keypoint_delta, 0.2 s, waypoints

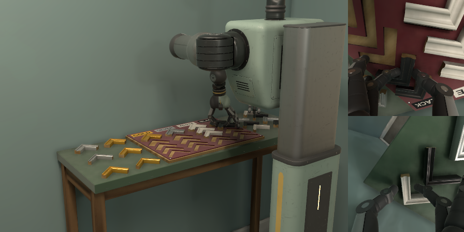R 415 609 2220, -7 100 -3, -19 -4 -98, 31, tips 0 -25 145, 23 103 129, 0 23 147, -23 102 129. L 212 601 1942, 8 99 11, -99 7 14, 20, tips 0 19 144, 23 -78 145, 0 -18 146, -23 -78 145. Base. Camera 636, 0 28 96, 100 1 0

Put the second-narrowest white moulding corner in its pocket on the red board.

R500506500501499505500499496t500500499i500500500m500500500r500500500 L503503496509498505480502509t500480492i500500500m500530486r500500500 B500500500
